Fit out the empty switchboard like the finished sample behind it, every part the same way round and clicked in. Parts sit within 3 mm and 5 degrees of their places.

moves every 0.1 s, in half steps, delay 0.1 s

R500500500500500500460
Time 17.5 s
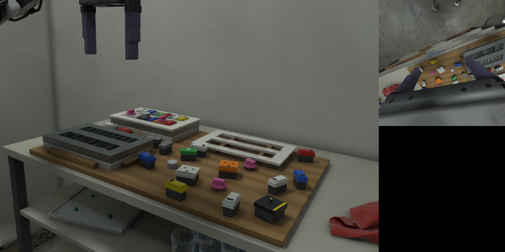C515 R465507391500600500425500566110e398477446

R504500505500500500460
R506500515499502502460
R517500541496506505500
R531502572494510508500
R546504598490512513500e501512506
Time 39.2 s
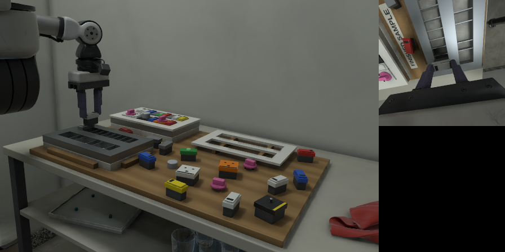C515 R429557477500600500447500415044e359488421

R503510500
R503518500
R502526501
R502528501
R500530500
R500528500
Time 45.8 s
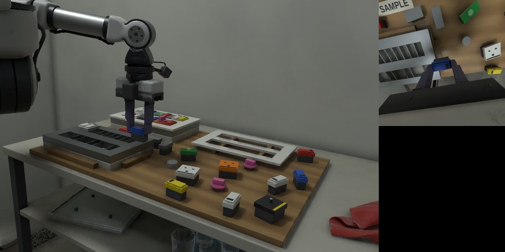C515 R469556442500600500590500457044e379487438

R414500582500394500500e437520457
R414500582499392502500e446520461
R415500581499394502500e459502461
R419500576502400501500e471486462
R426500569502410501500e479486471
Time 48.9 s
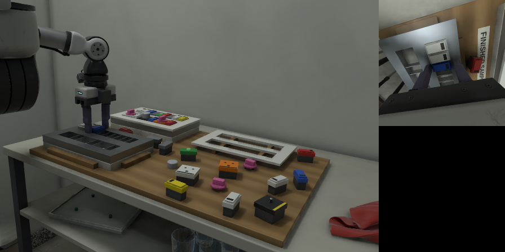C515 R435567474500600500554500584054e361491424

hold
R500484500
R500470500500502500503
R510472500500510500500
R524486498498524499500
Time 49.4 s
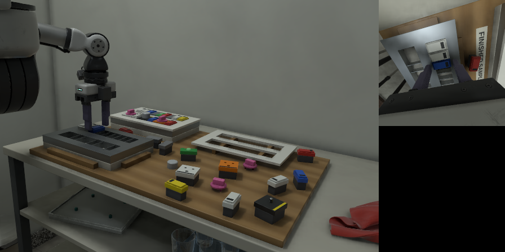C515 R435563474500600500554500584054e361489424

R558496497498556499500
R588500494500586500500
R611502490500606500500
R619502490500614500500
R619500490501616498500e583530566
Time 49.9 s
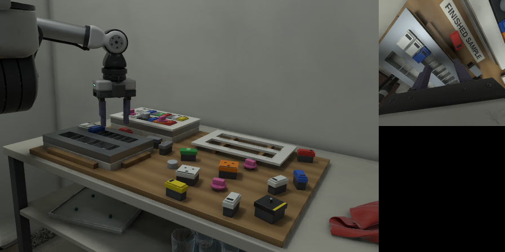C515 R451562473500600500590501543057e371491434

R613500491501612498500
R589504493500588500500
R559508495500558500500
R527514498500528500500
R510518500
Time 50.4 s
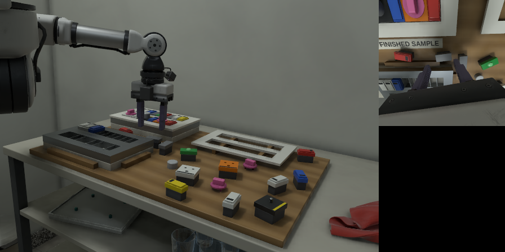C515 R476563471499600500593501462057e389497447

R502514501501502498500
R500506500
hold
hold
R498512503500502500500
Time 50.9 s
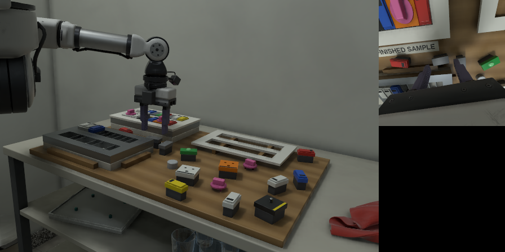C515 R477565471500600501591500458057e390498448

R496524505
R496530505
R500526503498502499460
R500518500500502500460
R500510500500500500460
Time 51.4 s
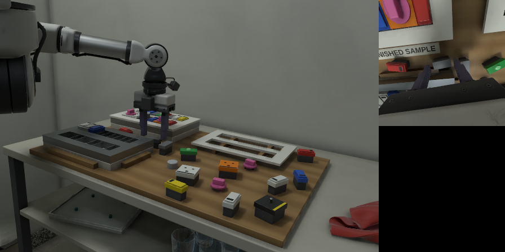C515 R477571472500600500590500456057e390501448

R500502500500500500460
R500500500500500500490
R500500500500500500490
R500500500500500500490
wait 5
R500486500
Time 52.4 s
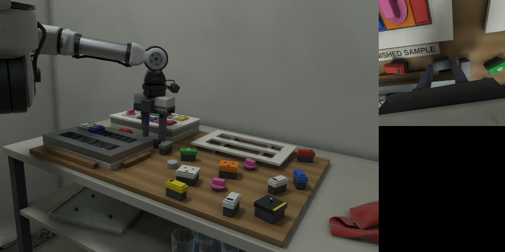C515 R476571472500600500590500456044e390501448

R500468500
R497440500500498500500
R492422501500490500500
R474434500500470500500
R453460499500448500500
